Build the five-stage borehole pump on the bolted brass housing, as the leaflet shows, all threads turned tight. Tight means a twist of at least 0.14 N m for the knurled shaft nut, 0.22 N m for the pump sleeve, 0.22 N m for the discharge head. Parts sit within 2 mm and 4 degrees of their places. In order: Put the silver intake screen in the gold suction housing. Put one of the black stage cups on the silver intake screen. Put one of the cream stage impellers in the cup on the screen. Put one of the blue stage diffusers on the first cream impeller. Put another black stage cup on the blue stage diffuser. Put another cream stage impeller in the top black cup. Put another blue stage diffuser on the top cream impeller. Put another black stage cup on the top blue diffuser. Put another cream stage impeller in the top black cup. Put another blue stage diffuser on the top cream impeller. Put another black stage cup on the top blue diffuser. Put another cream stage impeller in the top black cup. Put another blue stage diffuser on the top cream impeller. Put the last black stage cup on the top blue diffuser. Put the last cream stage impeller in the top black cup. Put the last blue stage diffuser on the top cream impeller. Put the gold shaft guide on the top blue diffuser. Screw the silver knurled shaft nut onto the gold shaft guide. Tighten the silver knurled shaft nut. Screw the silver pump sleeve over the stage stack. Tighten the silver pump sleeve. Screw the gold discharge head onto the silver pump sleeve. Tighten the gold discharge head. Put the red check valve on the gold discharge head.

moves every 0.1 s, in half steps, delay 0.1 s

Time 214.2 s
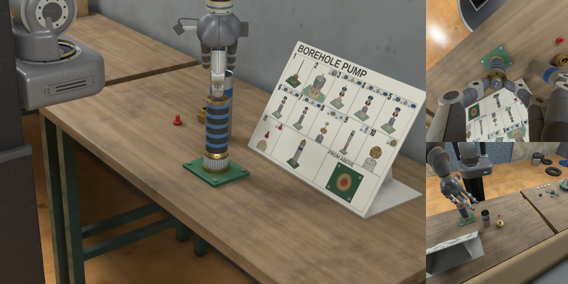C526 R504645624500600500500500600030t500472676i530622659m500525678r470620661e437503621

hold
hold
R500500500500504500500t500505500i500503497m500496500r500506495
R500500500500506500500
R500500500500506500500t500505500
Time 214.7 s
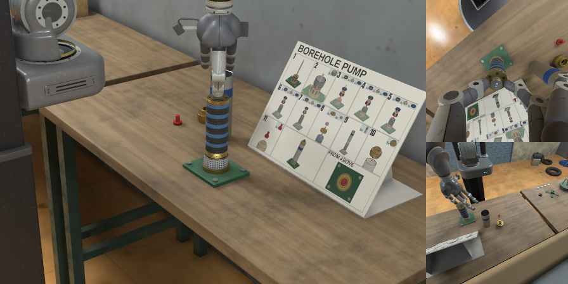C526 R504645624500600500500500600029t500473676i530622660m500525678r470619662e437503620

R500498500500510500500t500505500m500496500
R500498500500526500500t500499500m500496501
R500500500500546500500t500499500m500500501
R500500500500570500500t500508497i500502498m500490496r500499501e500502516
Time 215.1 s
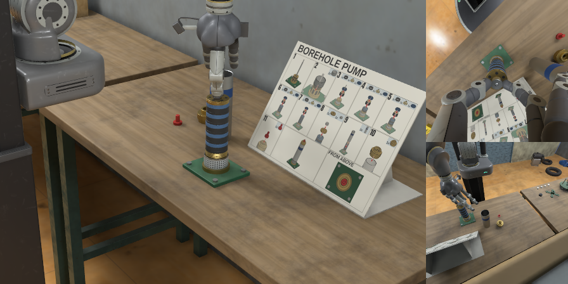C526 R504645624500600500511500599021t500476676i530621660m500521678r470624658e437503621

R502500500500590500500t500517494i500498501m500478490r500496504
R502500500500598500500t500523491i500495504m500469485r500492507
R500500500500600500500i500493505m500471486r500491507
R500500500500600500500i500495504m500471486r500492506
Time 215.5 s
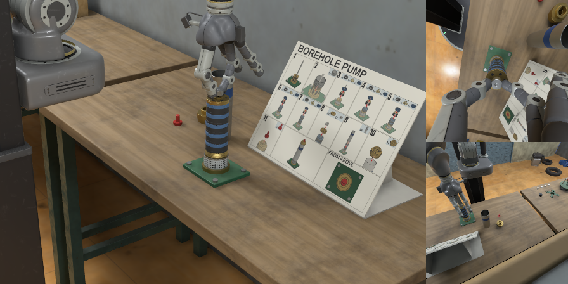C526 R504645624500600500569500573018t500478676i530616665m500519677r470620661e437504624

R500500500500600500500i500497502r500492506
R500498500500600500500i500499500r500492505
R500498500500600500500r500492505
R500500500500600500500i500496502r500495503
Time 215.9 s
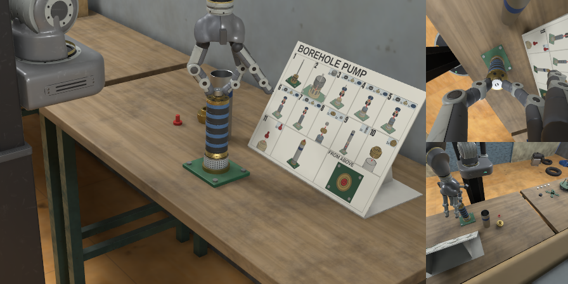C526 R504645624500600500600500504017t500479676i530609670m500519677r470610669e437504627

R500500498500600500500i500493504r500494503e496506529
R500500498500600500500i500492504
R500500500500600500500
R500500498500600500500i500495503r500495502
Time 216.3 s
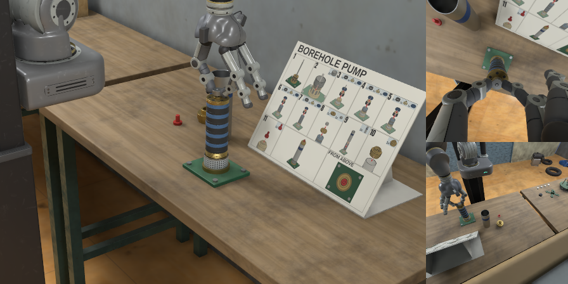C526 R504645624500600500574500432017t500479676i530602673m500519677r470602673e436505633

R500500498500600500500i500494502r500495502
R500500498500598500500i500495502r500495502
R500498498498598500500e493518553
R500500498498600500500
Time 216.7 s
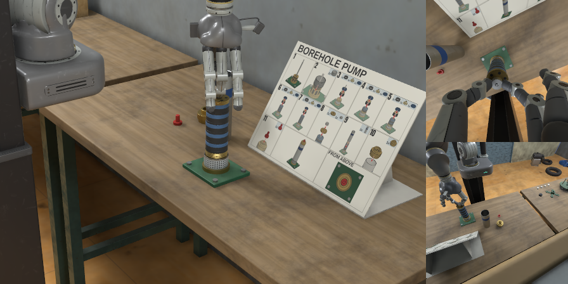C526 R504645624500600501505501400017t500478676i530595676m500519677r470597675e435507641

R500500498500600500500
R498498498500600500500
R498500498500600500500
R498500500500600500500
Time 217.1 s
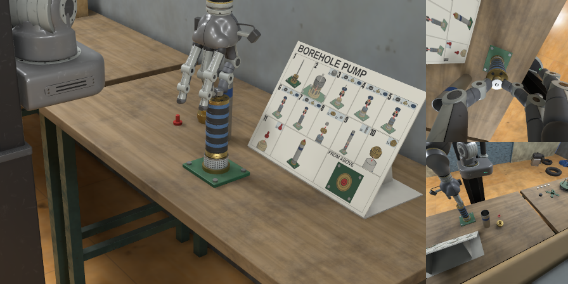C526 R504645624500600500434500425017t500478676i530595676m500519677r470596676e434514655

R498498500500596500500
R498500498500578500500
R498500500500556500500
R498498498500530502500
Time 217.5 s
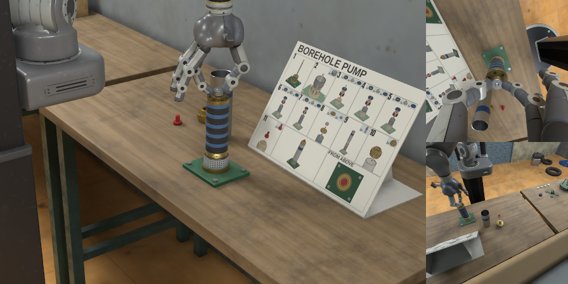C526 R504645624501600500401501486017t500478676i530595676m500519677r470596676e434524670

hold
hold
hold
R498500500500496500500t500511496m500485494
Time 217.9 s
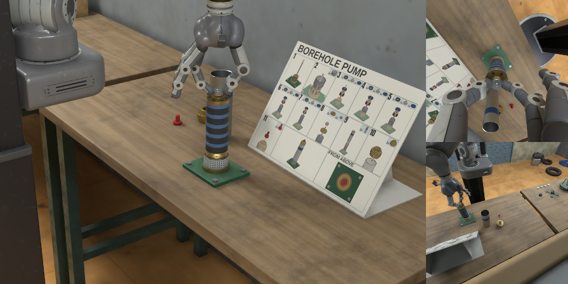C526 R504645624500600500400500500017t500478676i530595676m500519677r470596676e434526673

R498500500500494500500t500501500m500499500
R498498498500492500500t500498500m500501500
R498500498500488500500t500497500m500502500
R500500500500472500500t500497500m500503500
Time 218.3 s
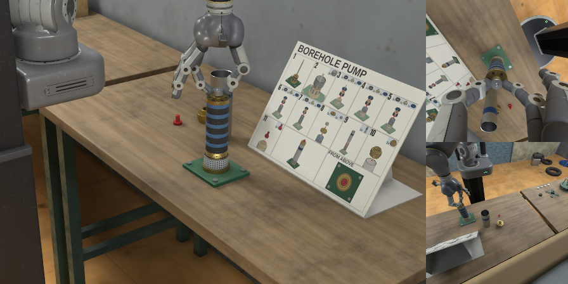C526 R504645624500600500400500495022t500476676i530595676m500521678r470596676e434525672

R500500500500450500500m500503500
R500500498500424500500
R500500498500404500500i500502499r500502499
R500498500500396500500
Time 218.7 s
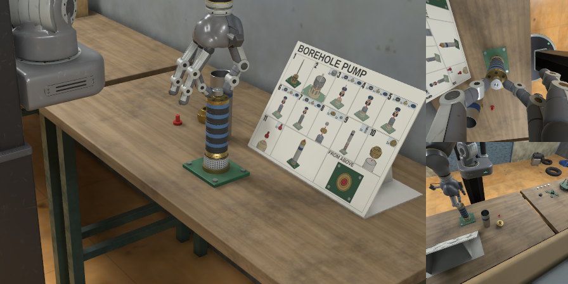C526 R504645623500600500413500450027t500474676i530595676m500523678r470596676e434520664

R502498500500394500500t500499500i500515492m500501500r500514492
R502500500500394500500i500517491r500517490
R502500500500396500500i500516490m500501500r500516490
R500498500500396500500i500514490m500501500r500512492
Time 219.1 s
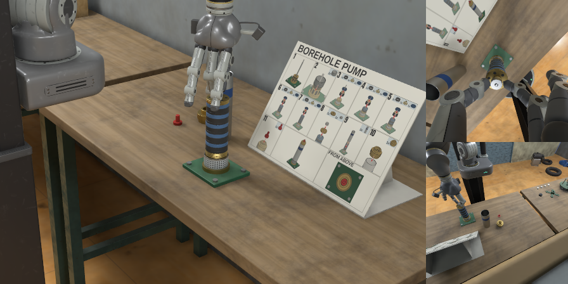C526 R504645623500600500477500403028t500473676i530609669m500524678r470609668e435511649

R500498500500396500500i500512491r500509493
R500500500500394500500r500508494
R502500500500394500500i500505496r500506495
R500500500500396500500i500503498r500504497
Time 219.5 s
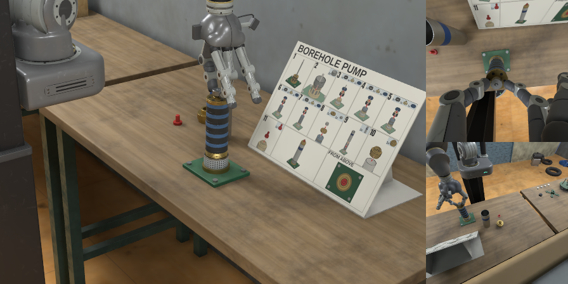C526 R504645623500600500556500417029t500473676i530622659m500525678r470621660e435506636

R500500502500396500500r500503498
R500500502500396502500
R500500500500394502500
R500500500502394500500i500502498
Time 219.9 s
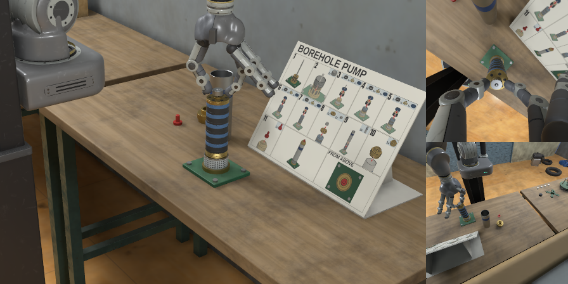C526 R504645624500600500599500484029t500473676i530623658m500525678r470625657e436505629

R498500500502396500500
R498498500500398500500
R500500500500400500500
R500500500500400500500
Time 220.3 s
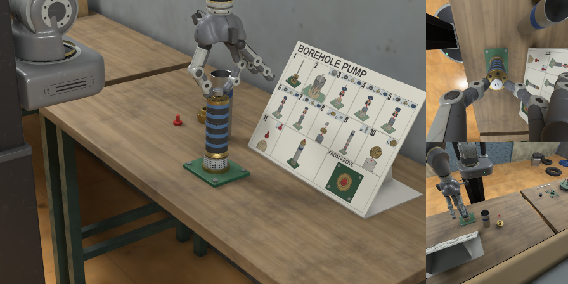C526 R504645624500600500580500560029t500473676i530623659m500525678r470625657e437504624

R500500500500400500500
R500500500500400500500
R500500500500400500500
R500500500500414500500
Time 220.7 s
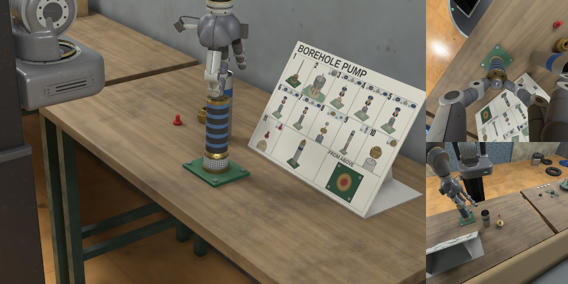C526 R504645624500600500514500599029t500473676i530623659m500525678r470625657e437503621

R498500500500434500500
R498500500500462500500
R500500500500486500500
hold
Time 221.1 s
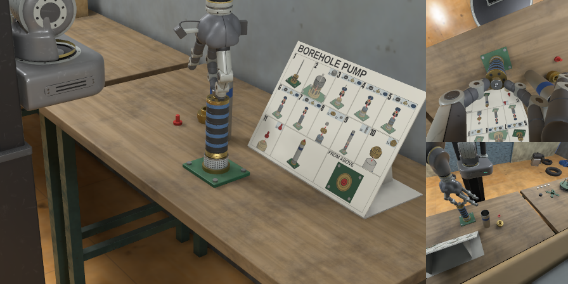C526 R504645624500600500472500596029t500473676i530623659m500525678r470625657e437503619

hold
R500500500500504500500t500503499i500502498m500499500
R500500500500506500500t500506499m500496500
R500500500500508500500t500506500
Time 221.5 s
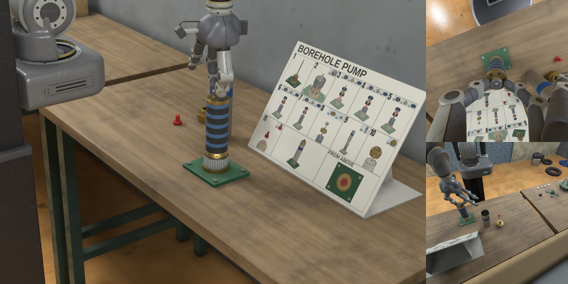C526 R504645624500600500473500596028t500474676i530623659m500525678r470625657e437503619

R500500500500512500500t500500501m500496500
R500500500500526500500t500499500m500496500
R500500500500548500500t500504499i500502498m500496499e500500512
R500500500500572500500t500513495i500499500m500485494r500497503
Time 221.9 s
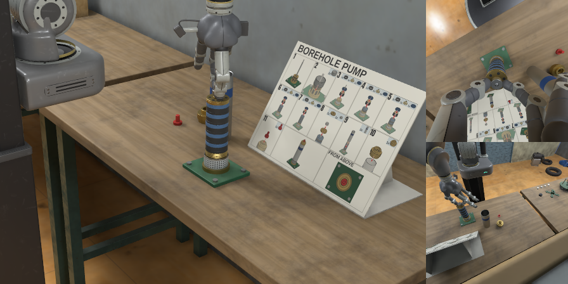C526 R504645624500600500490500599023t500475676i530622659m500521678r470625657e437503620

R500500500500592500500t500520492i500496504m500474488r500493506
R500500500500600500500t500521491i500493505m500471486r500492507
R500498500500600500500i500493505r500492506
R500498500500600500500t500520492i500492506r500492506
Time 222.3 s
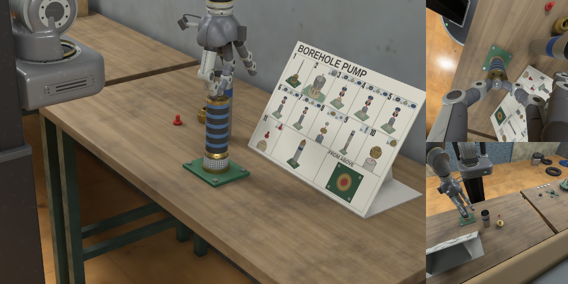C526 R504646624500600500557500582017t500479675i530615665m500519677r470618663e437503623

R500498500500600500500i500492505r500492506
R500498500500602500500i500492505r500492505
R500498500500604500500i500496503r500493505
R500498498500604500500i500494503m500471487r500496502e495504525
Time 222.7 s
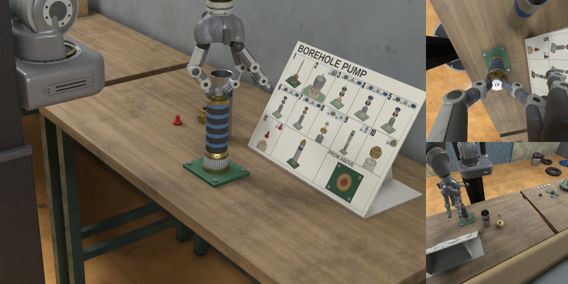C526 R504646624500600500598500518017t500479675i530606671m500519677r470608670e437504626

R500498498500606500500i500496502r500496502
R500498498500606500500i500501499r500500499
R500498498500606500500
R500498498500606500500
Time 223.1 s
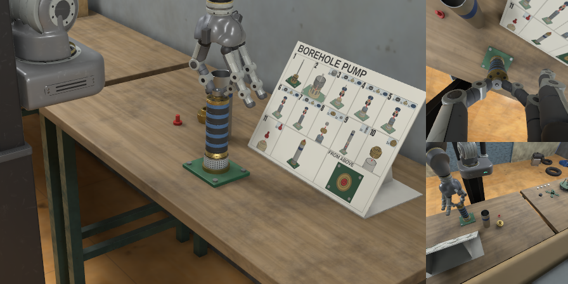C526 R504646624500600500580500440017t500479675i530600675m500519677r470600675e436505631

R500498498500606500500
R500498498500606500500e496512545
R498498498500604500500
R498500498500604500500
